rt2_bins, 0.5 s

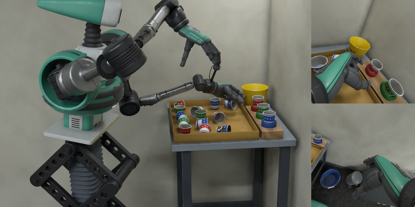R 431 -6 388, 0 0 -100, 100 0 0, 96, tips 15 -12 123, 21 106 124, 4 106 125, -13 107 122, -28 104 102. L 517 542 92, 84 -9 -53, -8 -100 4, 40, tips 15 -9 125, 15 -85 125, 6 -43 74, -9 -40 66, -21 -39 60. Base. Camera 719 -1469 748, -28 91 -32, 96 28 -4

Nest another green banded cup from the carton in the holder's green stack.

0 128 128 128 128 128 128 0 128 128 128 128 128 128 128 128 128 128 128 128 128 128 128 51 86 119 133 199 147 148 128 128 128 128 128 128 128 128 128 128 128 128 128 128 128 128 128 128
